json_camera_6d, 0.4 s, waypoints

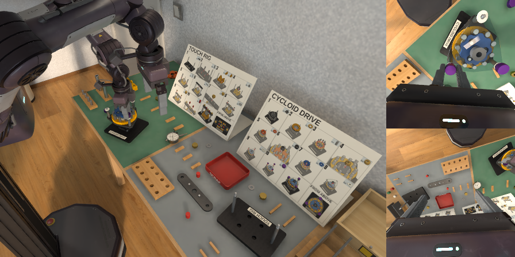R -109 -86 780, 0 73 68, -45 -61 65, 110. L -275 -62 1136, 0 73 68, 8 -68 73, 24. Base. Camera 869, 0 -73 -68
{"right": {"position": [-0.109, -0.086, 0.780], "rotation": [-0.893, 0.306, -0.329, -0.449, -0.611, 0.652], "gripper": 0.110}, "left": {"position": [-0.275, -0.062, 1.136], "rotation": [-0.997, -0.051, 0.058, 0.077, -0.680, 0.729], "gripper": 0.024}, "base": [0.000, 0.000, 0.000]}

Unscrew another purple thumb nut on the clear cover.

{"right": {"position": [-0.109, -0.086, 0.780], "rotation": [-0.893, 0.306, -0.329, -0.449, -0.610, 0.653], "gripper": 0.110}, "left": {"position": [-0.275, -0.061, 1.137], "rotation": [-0.976, 0.148, -0.160, -0.218, -0.662, 0.717], "gripper": 0.039}, "base": [0.000, 0.000, -0.001]}
